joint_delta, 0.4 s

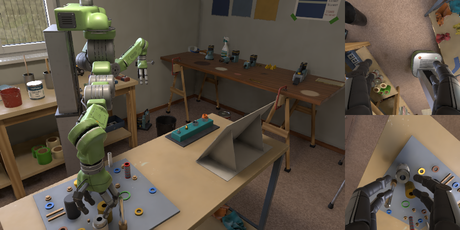R joints 95 39 45 16 137 124 -110, 35 -780 160, 0 0 -100, -89 46 0, 46, tips 19 -31 147, 18 31 146, -18 31 147, -18 -31 147. L joints 38 -40 93 65 106 164 158, 345 400 168, 0 0 -100, 0 -100 0, 126, tips 18 74 147, 18 -74 147, -18 -74 147, -18 74 147. Torso joints 742. Base. Camera 97 -1373 751, 24 87 -44, 97 -25 2

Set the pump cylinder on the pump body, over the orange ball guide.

R500501479509513478508499t500500500i500500500m500500500r500500500 L500501499500500500500500 B500500500
